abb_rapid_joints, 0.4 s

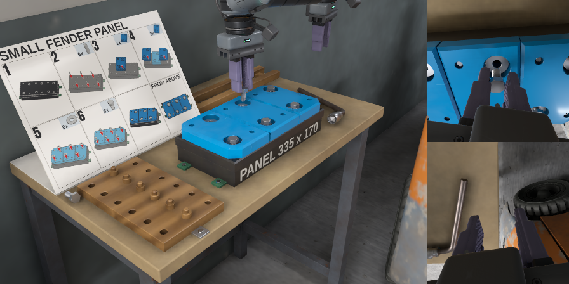R joints -13 30 -8 94 -62 -59 64, 288 -321 112, 0 0 -100, 17 -99 0, 40. L joints -9 6 -34 90 -16 -83 36, 269 52 108, -8 1 -100, -25 -97 1, 20. Torso joints 727. Base. Camera -361 831 511, 60 -64 -48, -74 -68 -1
T_ROB_R: MoveAbsJ [-13.2,30.3,-8.0,93.6,-61.8,-58.9,64.5], vmax, fine, tool0;
T_ROB_R: g_MoveTo 39.8;
T_ROB_L: MoveAbsJ [-8.9,6.2,-34.4,90.4,-16.0,-83.3,36.2], vmax, fine, tool0;
T_ROB_L: g_MoveTo 19.9;
Set_torso [727.5];
Set_base [0.0,0.0,0.0];

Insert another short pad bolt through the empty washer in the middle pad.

T_ROB_L: MoveAbsJ [-8.9,5.6,-33.5,89.2,-16.4,-82.6,35.4], vmax, fine, tool0;
T_ROB_L: g_MoveTo 0.0;
Set_base [0.0,0.1,0.0];
